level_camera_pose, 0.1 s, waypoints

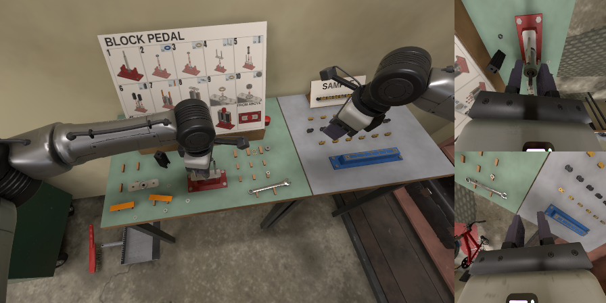R 268 402 297, -14 98 11, 64 0 77, 26. L -64 481 237, 0 100 0, -11 0 -99, 28. Base. Head -8 60. Camera 604, 0 87 50, 100 0 0
R567600324486598511564500577026 L484620309500600500489500401028 B500500500 E500500

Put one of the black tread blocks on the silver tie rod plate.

R567601324486598511564500577026 L484617310500600500488500401028 B500500501
